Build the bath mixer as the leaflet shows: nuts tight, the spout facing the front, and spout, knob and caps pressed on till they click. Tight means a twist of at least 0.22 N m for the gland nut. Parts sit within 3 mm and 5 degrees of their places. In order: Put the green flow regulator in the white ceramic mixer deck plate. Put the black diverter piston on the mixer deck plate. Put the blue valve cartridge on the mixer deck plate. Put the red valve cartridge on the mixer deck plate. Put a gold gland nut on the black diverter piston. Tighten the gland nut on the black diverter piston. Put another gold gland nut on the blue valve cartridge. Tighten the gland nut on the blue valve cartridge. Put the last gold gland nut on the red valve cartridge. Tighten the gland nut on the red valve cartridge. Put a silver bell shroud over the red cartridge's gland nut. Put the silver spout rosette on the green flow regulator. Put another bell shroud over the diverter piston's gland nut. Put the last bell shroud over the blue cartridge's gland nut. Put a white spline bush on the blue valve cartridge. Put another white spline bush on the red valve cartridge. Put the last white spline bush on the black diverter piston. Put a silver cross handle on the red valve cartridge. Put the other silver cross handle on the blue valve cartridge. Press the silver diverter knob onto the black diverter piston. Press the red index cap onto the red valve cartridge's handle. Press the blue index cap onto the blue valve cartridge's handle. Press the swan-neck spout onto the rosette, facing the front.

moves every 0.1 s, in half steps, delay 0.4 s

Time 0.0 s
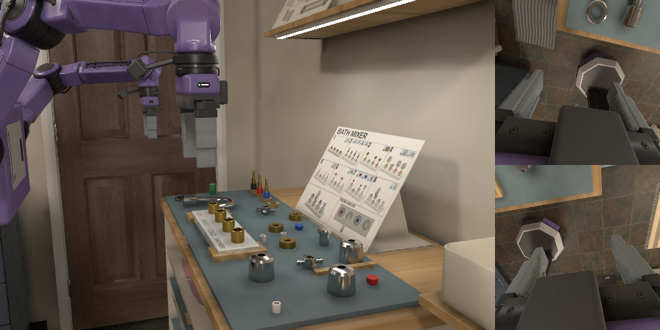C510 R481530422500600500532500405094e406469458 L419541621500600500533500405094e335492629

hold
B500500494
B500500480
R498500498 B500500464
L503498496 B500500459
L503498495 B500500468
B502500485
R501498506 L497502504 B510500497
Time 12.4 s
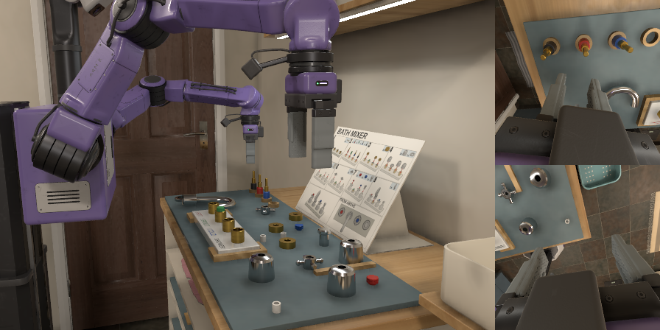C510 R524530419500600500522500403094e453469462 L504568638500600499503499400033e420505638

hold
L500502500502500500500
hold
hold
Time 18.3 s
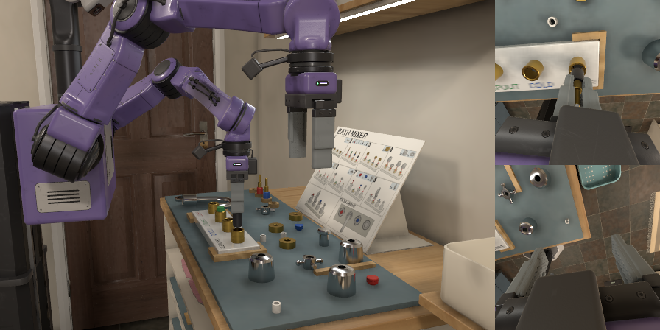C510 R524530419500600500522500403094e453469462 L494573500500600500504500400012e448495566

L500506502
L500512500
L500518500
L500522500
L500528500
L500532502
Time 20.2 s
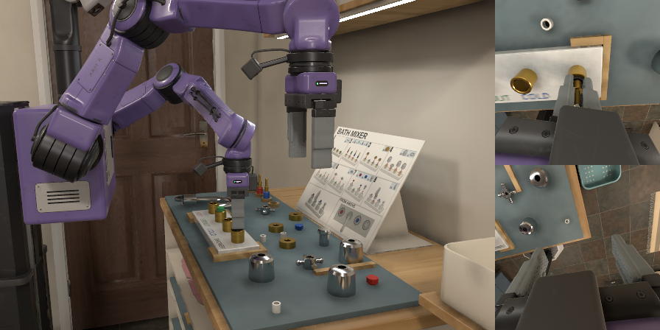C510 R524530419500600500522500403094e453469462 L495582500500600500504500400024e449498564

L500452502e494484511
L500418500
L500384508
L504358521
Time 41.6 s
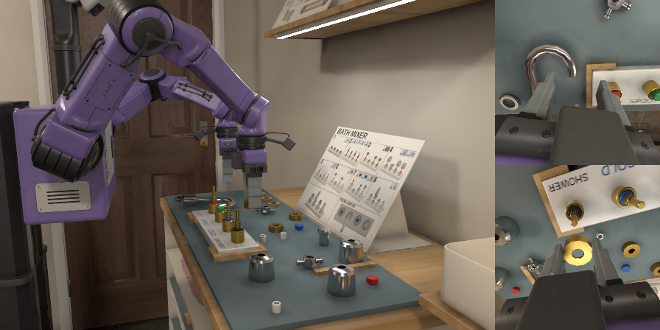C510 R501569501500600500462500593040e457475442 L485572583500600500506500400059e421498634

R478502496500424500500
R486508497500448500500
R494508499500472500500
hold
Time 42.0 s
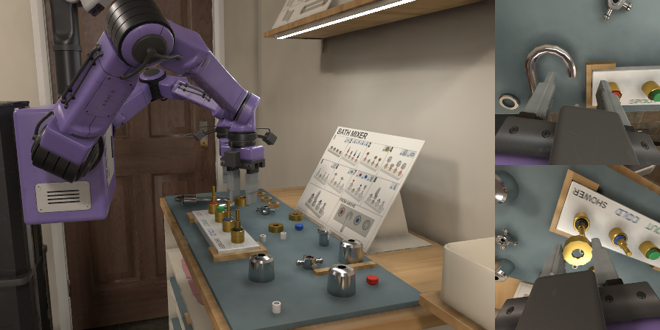C510 R496567500500600500412500547040e459480432 L485572583500600500507500400059e421498634

hold
hold
hold
R496504499
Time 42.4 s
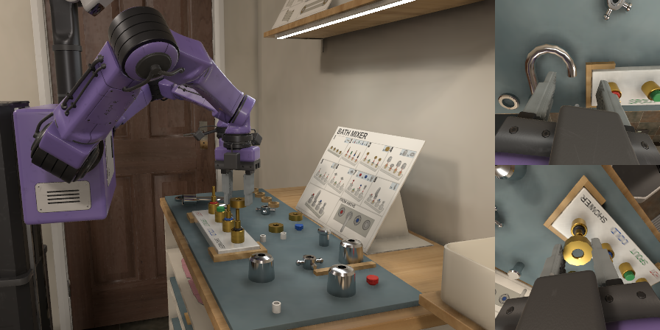C510 R495568500500600500405500531040e461484429 L485572583500600500507500400059e421498634

R494510501
R494522501
R496532501
R498544500
R500552500
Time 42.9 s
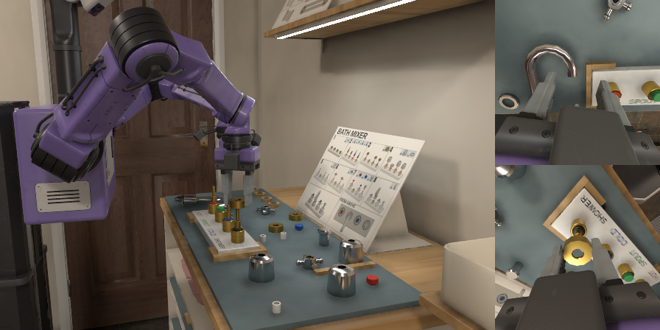C510 R494569500500600500405500531040e461484429 L485572583500600500507500400059e421498634

R500548500
R500540500
R500530500
R500526500
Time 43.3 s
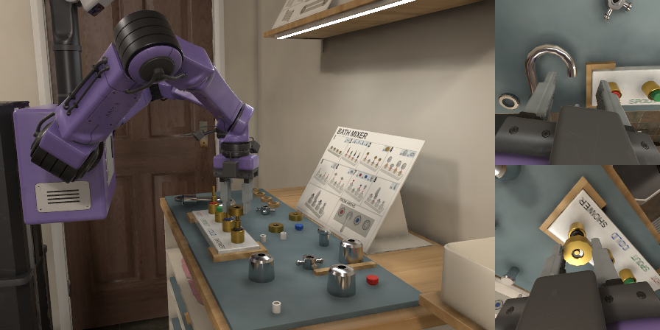C510 R494576500500600500405500531040e463486430 L485572583500600500507500400059e421498634

R498522500
R500518500500504500500
R498512500500526500500
R498506500500556500500
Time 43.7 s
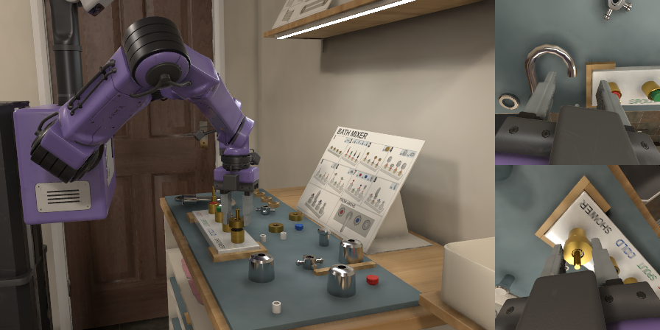C510 R494581500500600500405500531040e465488431 L485572583500600500507500400059e421498634

R498504502500596500500
R498504502500626500500
R500504502500646500500
R500504502500654500500
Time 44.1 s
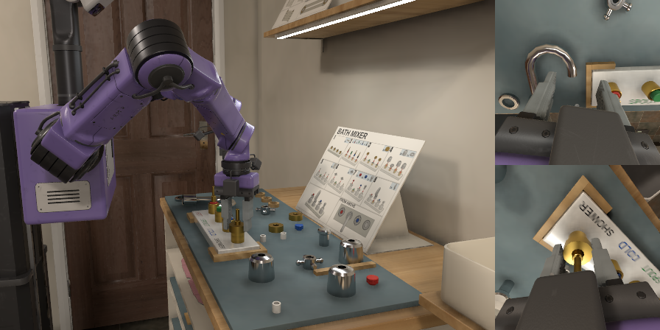C510 R494583500500600500409500541040e465487433 L485572583500600500507500400059e421498634

R500504502500656500500
R499504504500656500500
R502504502500656500500
R502502502500656500500
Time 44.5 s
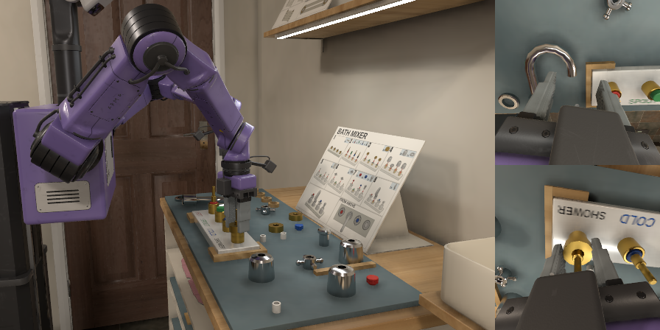C510 R494583500500600500470500595040e462479440 L485572583500600501507501400059e421498634

R502502502500658500500
R504502503500658500500
R504502503500658500500
R504502503500656500500
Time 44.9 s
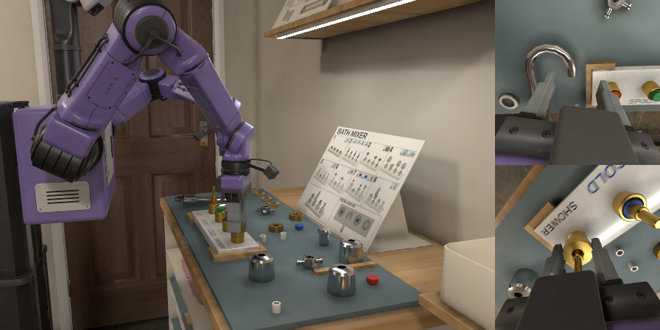C510 R494584500500600500544500590040e456472452 L485572583500600501507501400059e421498634

R504502501500656500500
R504502501500656500500
R504502501500658500500
R504502499500658500500
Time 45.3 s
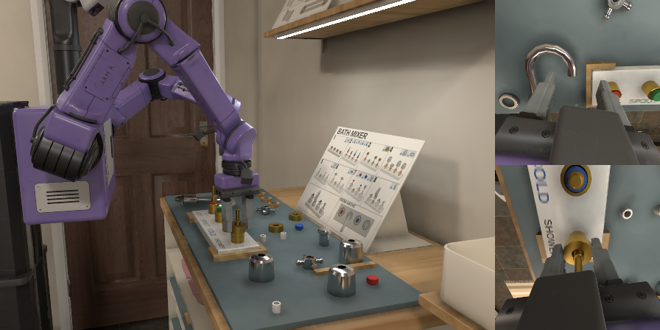C510 R494584500500600500597500524040e449467464 L485572583500600501507501400059e421498634

R504502499500656500500e472504562 L502500500
R502502498500656500500e482504539
R502502498500656500500e492504519
R502502498500658500500e499502506
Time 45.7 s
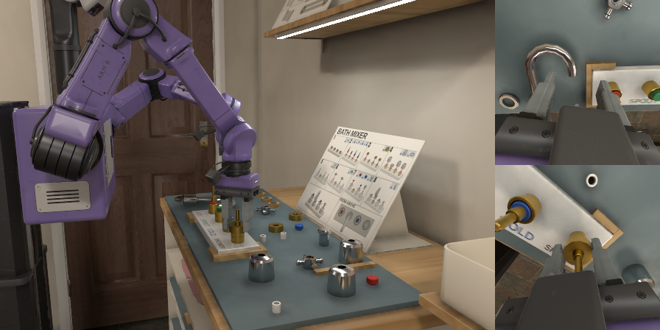C510 R494584500500600500581500441040e443466476 L485572583500600501507501400059e421498634

R502502498500658500500e500502502
R500502498500648500500e500502502
R500502498500608500500
hold
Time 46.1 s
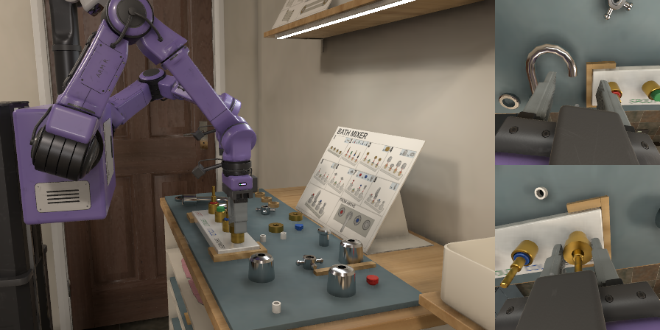C510 R494584500500600500497500400040e441467481 L485572583500600500507500400059e421498634

R500502498500524500500
hold
hold
hold
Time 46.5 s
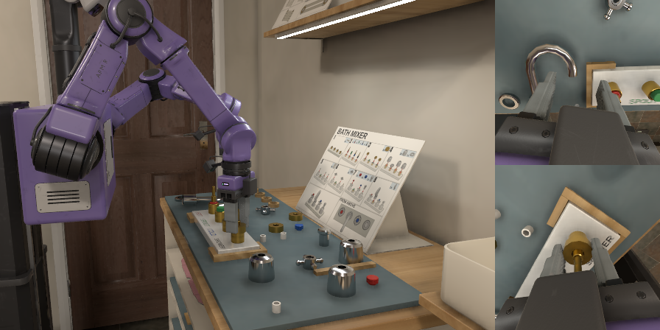C510 R494584500500600500444500417040e440467482 L485572583500600500507500400059e421498634

R500500498
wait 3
R500500498500500500510
hold
R500500500
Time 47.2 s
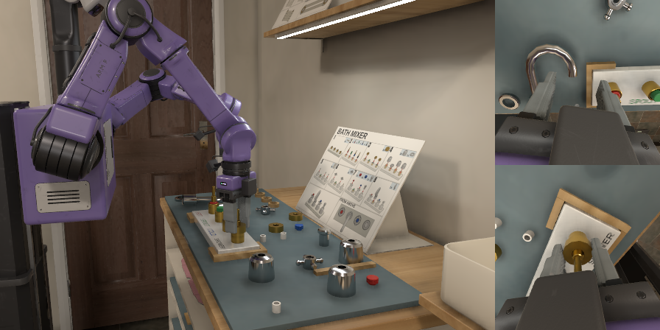C510 R494584500500600500442500419040e440467482 L485572583500600500507500400059e421498634

hold
R500500502500490500500
R500502500500466500500
R500502500500434500500
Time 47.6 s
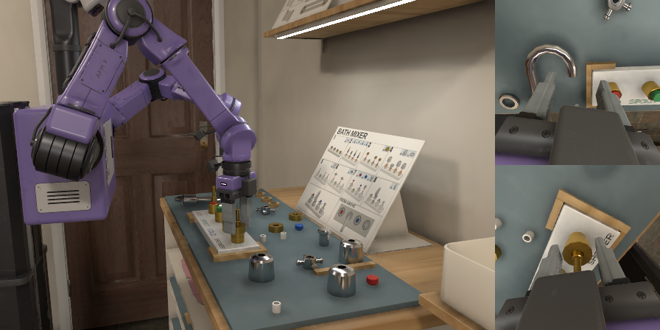C510 R494584500500600500442500419050e440467482 L485572583500600500507500400059e421498634

R500502498500398500500
R500500498500372500500
R500500500500356500500
R500500500500350500500
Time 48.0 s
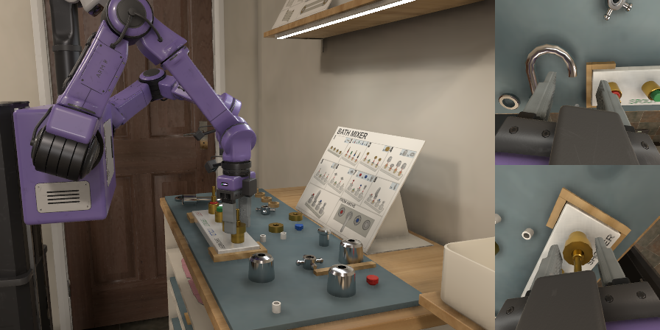C510 R494584500500600500454500411050e441467480 L485572583500600500507500400059e421498634

R500500500500348500500
R500500500500348500500
R500500500500350500500
R500500500500350500500
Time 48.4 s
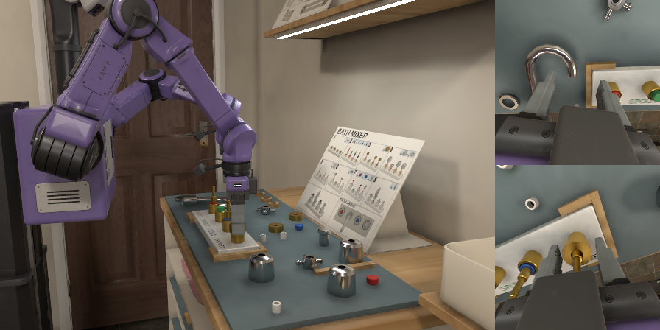C510 R494584500500600500527500404050e447467470 L485572583500600500507500400059e421498634

R500500500500350500500
R500500500500350500500e542538423
R500500500500350500500
R500500500500350500500
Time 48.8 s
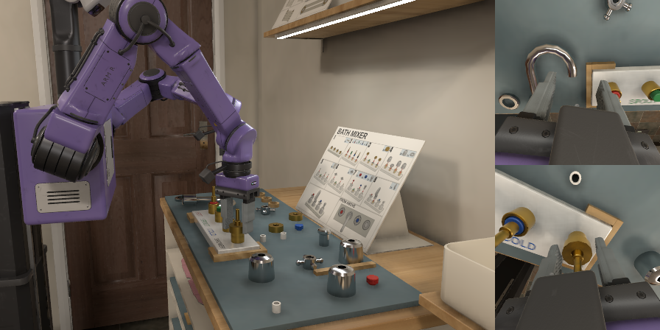C510 R494584500500600500590501457050e453469457 L485572583500600500507500400059e421498634

R500500500500350498500
R500500500500348498500e533556435
R500500500500348498500
R500500500500350500500
